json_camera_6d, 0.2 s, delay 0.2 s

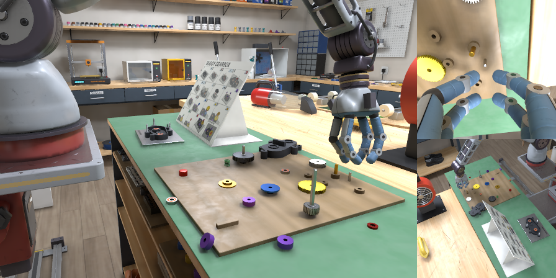R 329 39 665, 6 100 2, 97 -7 23, 17, tips 19 -16 147, 18 16 147, -18 16 147, -18 -16 146. Base. Camera 289, 0 -96 -27
{"arm": {"position": [0.329, 0.039, 0.665], "rotation": [-0.234, -0.009, 0.972, 0.970, -0.067, 0.233], "gripper": 0.017, "thumb": [0.019, -0.016, 0.147], "index": [0.018, 0.016, 0.147], "middle": [-0.018, 0.016, 0.147], "ring": [-0.018, -0.016, 0.146]}, "base": [0.000, 0.000, 0.000]}

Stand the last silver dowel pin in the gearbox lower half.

{"arm": {"position": [0.328, 0.070, 0.671], "rotation": [-0.234, -0.009, 0.972, 0.970, -0.066, 0.233], "gripper": 0.016, "thumb": [0.019, -0.017, 0.147], "index": [0.018, 0.016, 0.147], "middle": [-0.018, 0.016, 0.147], "ring": [-0.018, -0.016, 0.146]}, "base": [0.000, 0.000, 0.000]}
